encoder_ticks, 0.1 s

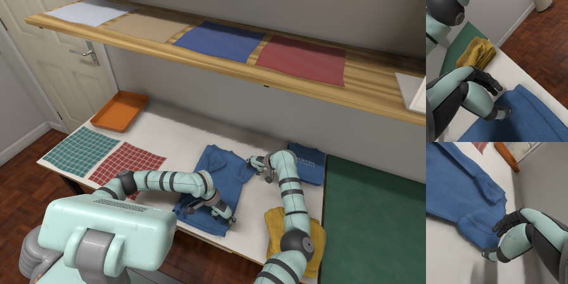R joints 81 42 -42 55 113 -80 -24, 702 -163 856, 9 0 -100, 40 92 4, 34, tips 12 16 105, 18 63 105, 3 63 105. L joints 78 22 -51 101 97 -88 20, 433 -112 853, 0 1 -100, 0 100 1, 32, tips 13 -17 104, 18 -61 106, 3 -61 105. Torso joints 146. Base. Camera 103 -170 1641, 64 22 -74, 38 -92 5
2972,2526,1568,2678,3334,1136,1771,34,12,16,105,18,63,105,3,63,105,2939,2299,1462,3197,3156,1045,2277,32,13,-17,104,18,-61,106,3,-61,105,146,0,0,2048

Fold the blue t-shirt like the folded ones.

2975,2495,1570,2628,3325,1146,1731,34,13,17,104,18,63,105,3,63,105,2925,2283,1452,3183,3131,1059,2265,32,13,-17,104,18,-60,105,3,-61,105,146,0,0,2048
